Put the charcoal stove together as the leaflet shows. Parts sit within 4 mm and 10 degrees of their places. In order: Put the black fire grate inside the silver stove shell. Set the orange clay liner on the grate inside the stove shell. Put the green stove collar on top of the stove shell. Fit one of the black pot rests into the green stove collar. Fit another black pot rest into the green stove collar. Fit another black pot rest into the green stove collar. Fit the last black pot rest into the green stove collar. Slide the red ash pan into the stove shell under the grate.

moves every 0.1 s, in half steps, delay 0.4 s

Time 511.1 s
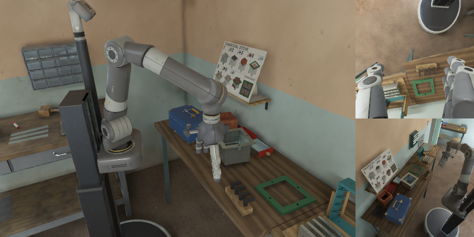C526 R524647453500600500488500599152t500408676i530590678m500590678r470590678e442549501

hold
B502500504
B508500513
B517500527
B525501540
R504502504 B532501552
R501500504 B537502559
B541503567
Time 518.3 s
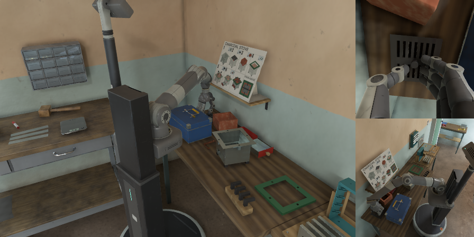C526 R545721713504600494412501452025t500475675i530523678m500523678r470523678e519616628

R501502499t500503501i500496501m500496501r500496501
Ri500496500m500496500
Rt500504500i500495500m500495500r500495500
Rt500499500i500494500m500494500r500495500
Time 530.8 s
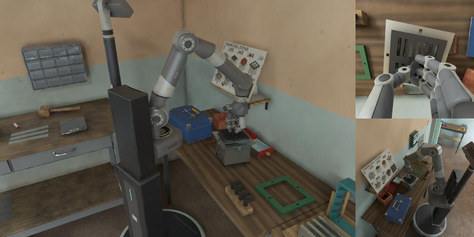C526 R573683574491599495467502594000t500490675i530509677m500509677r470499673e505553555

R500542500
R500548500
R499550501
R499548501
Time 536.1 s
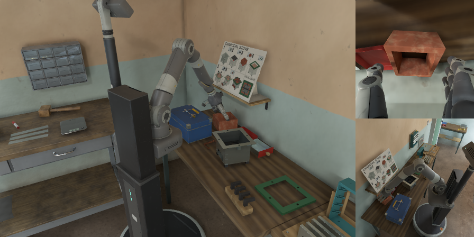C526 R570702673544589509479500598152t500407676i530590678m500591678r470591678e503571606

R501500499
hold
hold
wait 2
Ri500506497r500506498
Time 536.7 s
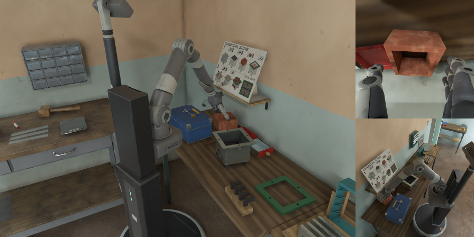C526 R570702673544589509479500598152t500407676i530590678m500591678r470591678e503571606

Ri500517491r500516492
Ri500524487r500522488
Rr500527482
Ri500516489r500519487
Ri500513490r500513490
hold
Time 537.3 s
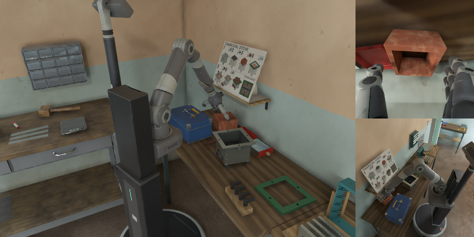C526 R570702672544589509479500598152t500407676i530596676m500591678r470596676e503571606

hold
R506510500
R511522500501500499500
R513526501
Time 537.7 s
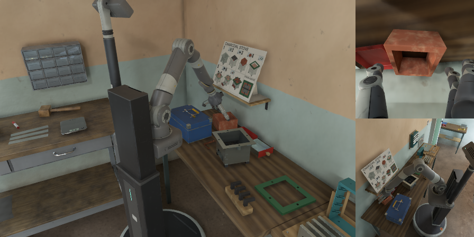C526 R570702672544589509479500598152t500407676i530619662m500591678r470623659e503571606

R510522501
R510516501
R509512503t500504500m500495500
R504510501t500512500m500488500
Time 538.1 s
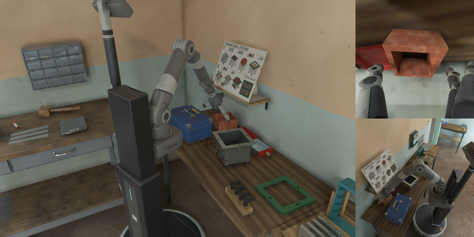C526 R571705672545589509479500598152t500407676i530624657m500591678r470624657e503572608

Rm500488500
Rt500510499m500489499
Rt500506500m500491500
Rt500506503i500499501m500486503r500497502
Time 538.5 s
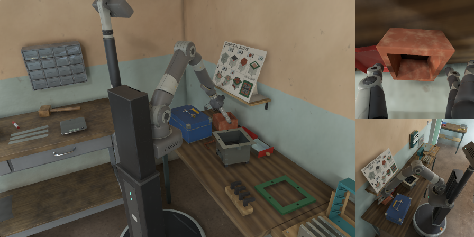C526 R573709673545589510479500598152t500408676i530624657m500589678r470624657e505575610

R500498500t500517505i500495504m500469504r500494505
Rt500527506i500492507m500455503r500493506
Ri500492506r500492506
Rt500531503i500492506m500454500r500492506
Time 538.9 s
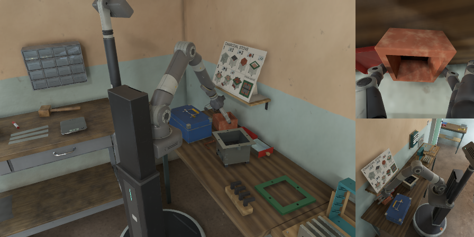C526 R574709673545589510479500598136t500418676i530624657m500578677r470624657e505576610

Ri500492506r500492506
Ri500492505r500492505
R501498499i500492505m500453499r500492505
R496486499i500492505r500492505
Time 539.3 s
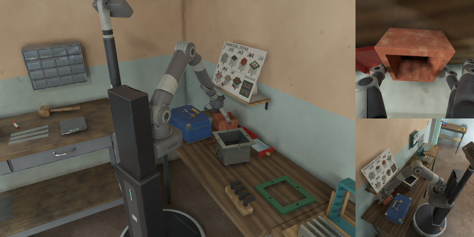C526 R573709673545589509479500598134t500419677i530618663m500575679r470618663e505575610

R487470496i500492505r500492505
R470450488503492497500t500529503i500493504r500492504
R455440472501484493500e457444455
R457426444500478486500
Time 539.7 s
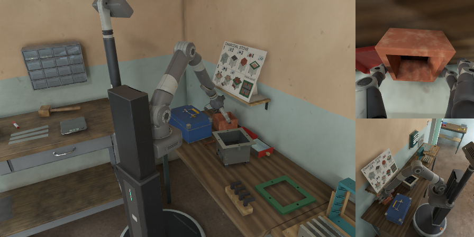C526 R573709673545589509479500598133t500420677i530608670m500576679r470607670e505575610

R474420421500476483500i500498501r500496502
R502422404498482484500
R523428397497492486500
R533432395496502487500
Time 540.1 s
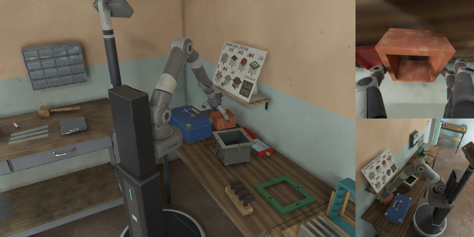C526 R568702670546588513473500596133t500419676i530600674m500576679r470598675e499568604

R527432392496510490500
R508430392496520493500
R484430394494530497500
R460434401496544501500
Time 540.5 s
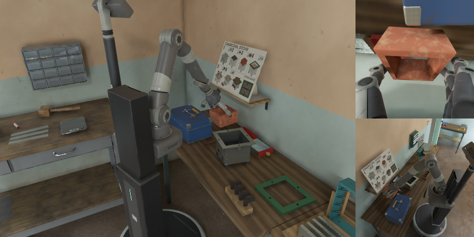C526 R567686650554582519460504592133t500419677i530598675m500575679r470595676e487554588

R443442407499558507500
R444454411500566508500
R458468414501572507500
R475480417504574507500
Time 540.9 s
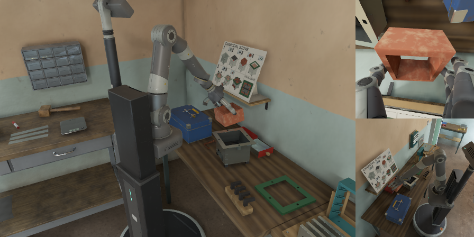C526 R569671627559580510473509596133t500419677i530598675m500575679r470594677e478547569

R489488422506574506500
R504494425504574504500
R514500429504574504500
R525506435506572503500
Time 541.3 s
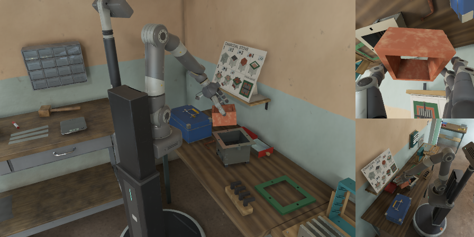C526 R558662606553583484519507598133t500419677i530598675m500575679r470594677e470545557

R535508439507570501500
R543512447507566499500
R545516457506556497500
R537516471503540497500
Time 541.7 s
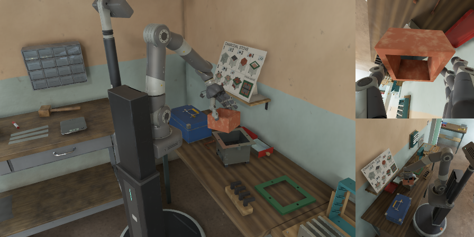C526 R558662588535586463568504573133t500419677i530598675m500575679r470594677e473545560

R525510483501524499500
R510502493501510499500
R501496499
hold
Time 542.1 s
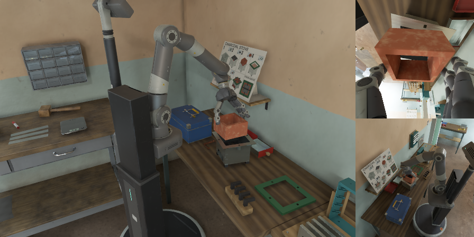C526 R566666576514589456595501531133t500419677i530598675m500575679r470594677e485548569

hold
R500504503
R499514504
R497518503
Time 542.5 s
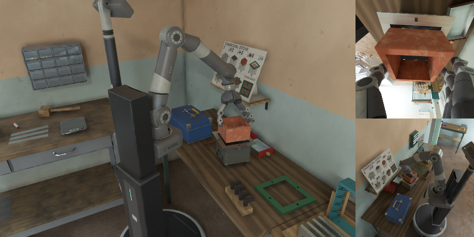C526 R570668574509589455598500520133t500419677i530598675m500575679r470594677e489550572

R499516501
R499524499
R497530500501500501500
R499526499511500503500
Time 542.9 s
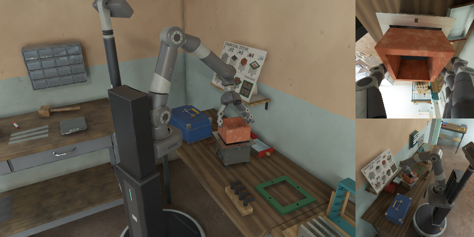C526 R570671574510589455598500520133t500419677i530598675m500575679r470594677e490550573

R500516497524500504500
R500512494533500507500
R499512496535500507500
R499514499535500507500
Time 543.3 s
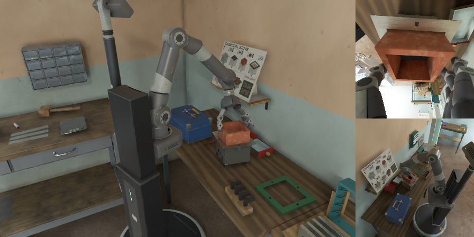C526 R570677574509589455598500520133t500419677i530598675m500575679r470594677e493552576

R500514500534500505500
R500514497531500505500
R500512500526500505500
R500512500516500504500
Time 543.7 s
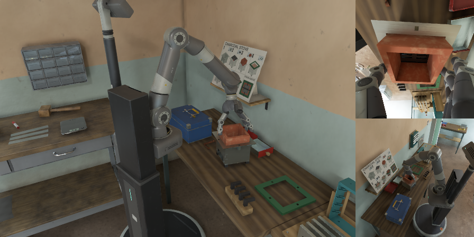C526 R570682573505597475598500520133t500419677i530598675m500575679r470594677e494551570

R500512500507500501500
R497506500
hold
R500496497
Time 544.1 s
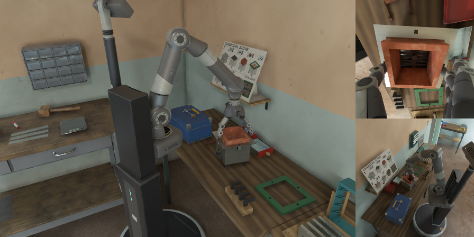C526 R570687573501600497598500520133t500419677i530598675m500575679r470594677e497551565

hold
hold
R499502499t500523503i500499500m500465501
Rt500508502m500488502
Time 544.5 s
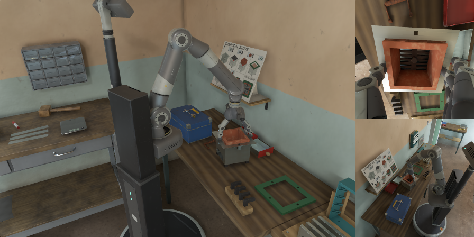C526 R570689573500600499598500520133t500419677i530598675m500575679r470594677e498551565

Rt500499500i500501500m500501500
Rt500498500i500501500m500502500
R500498500t500497500m500503500
R500494500t500496501m500503501
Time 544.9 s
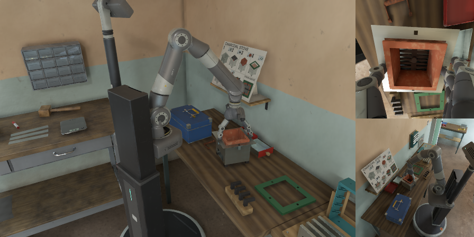C526 R570689573501600499598500520134t500419677i530597676m500576679r470594677e499552565

R500480500t500493500i500513492m500509500r500515492
R500466500t500495500i500515491r500522487
R500462500t500498499i500515490r500523486
R500464500i500513490r500516489
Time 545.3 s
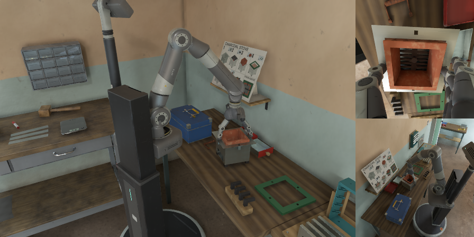C526 R570689573500600500598500520140t500416676i530598675m500579678r470594677e499552564

R500478500i500512491r500510492
Ri500510492r500505495
Rt500499500r500503497
Rr500505496
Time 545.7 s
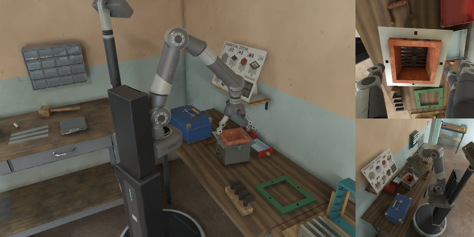C526 R570682573501600500598499520152t500411676i530613666m500588678r470616664e495550563

Rr500505496
Rr500505496
Ri500499501r500500499
Rt500499500i500491507m500501500r500491507
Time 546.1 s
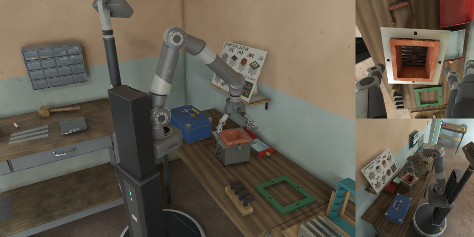C526 R570680573500600500598500520152t500410676i530624658m500588678r470620661e493549562

Rt500498500i500479515m500502500r500479515
Rt500498500i500471518m500502500r500473517
Rt500498500i500475514m500502500r500474515
Ri500484508
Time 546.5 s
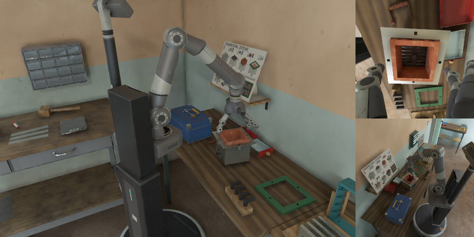C526 R570680573500600500598500520152t500410676i530624658m500588678r470623658e493549562

hold
hold
hold
R508496483500506500500t500509500i500491500m500491500r500491500
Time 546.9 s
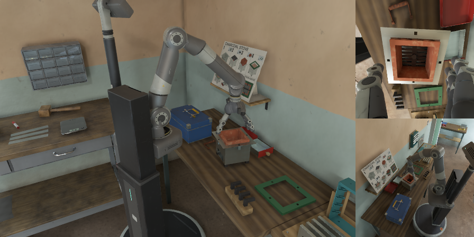C526 R570680573500600500598500520152t500407676i530595676m500591678r470596676e493549562

R519490463501514499500t500512500i500488500m500488500r500488500
R535488439501522499500t500511500i500489500m500489500r500489500
R545490420500528500500t500509499i500490499m500490499r500490499
R550498412500532500500t500508500i500489500m500489500r500489500
